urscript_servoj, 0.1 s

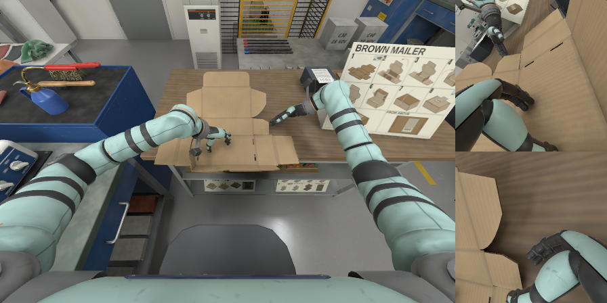R joints 48 35 -12 65 115 -108 90, 562 -193 902, -40 85 -34, 64 0 -76, 50, tips 13 8 105, 17 71 106, 4 71 105. L joints 53 40 -51 109 77 -74 29, 459 34 874, 1 0 -100, -50 87 -1, 63, tips 13 -2 104, 18 -77 105, 3 -77 105. Torso joints 243. Base. Head 0 50. Camera 131 -1 1355, 53 0 -85, 0 -100 0
servoj([0.8363, 0.6133, -0.2056, 1.1352, 2.0064, -1.8901, 1.5624]) # right
rq_move(97) # right
set_thumb([0.013, 0.008, 0.105]) # right
set_index([0.017, 0.071, 0.106]) # right
set_middle([0.004, 0.071, 0.105]) # right
servoj([0.9312, 0.7066, -0.8934, 1.9005, 1.3459, -1.2943, 0.5026]) # left
rq_move(57) # left
set_thumb([0.013, -0.002, 0.104]) # left
set_index([0.018, -0.077, 0.105]) # left
set_middle([0.003, -0.077, 0.105]) # left
set_torso([0.243])
set_base([0.000, 0.000, 0.0000])
set_head([0.0001, 0.8803])

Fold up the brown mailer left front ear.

servoj([0.8600, 0.5842, -0.2280, 1.1236, 1.9958, -1.8750, 1.5758]) # right
rq_move(95) # right
set_middle([0.004, 0.072, 0.105]) # right
servoj([0.9302, 0.7016, -0.9016, 1.8848, 1.3495, -1.2970, 0.4964]) # left
rq_move(56) # left
set_thumb([0.012, -0.002, 0.104]) # left
set_middle([0.004, -0.079, 0.107]) # left
set_base([0.000, 0.000, 0.0001])
